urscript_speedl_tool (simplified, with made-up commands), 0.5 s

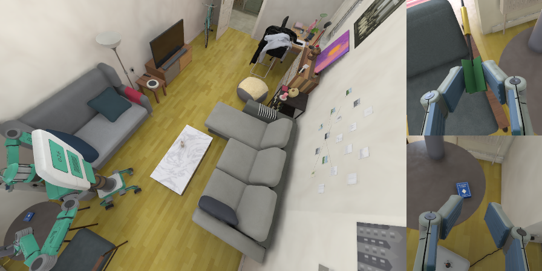R -1716 1517 127, -40 60 -70, -87 0 50, 28. L -1399 1543 -345, -47 60 -65, -81 -1 58, 20. Base. Camera 2538, 7 89 46, 100 -8 0

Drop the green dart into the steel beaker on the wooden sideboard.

right: speedl(in_tool([0.000, -0.001, 0.000, 0.00, 0.00, 0.00]), a=5)
right: rq_move(194)
left: speedl(in_tool([0.034, -0.036, -0.017, 0.00, 0.02, 0.01]), a=5)
left: rq_move(254)
set_base([0.000, 0.000, 0.000])
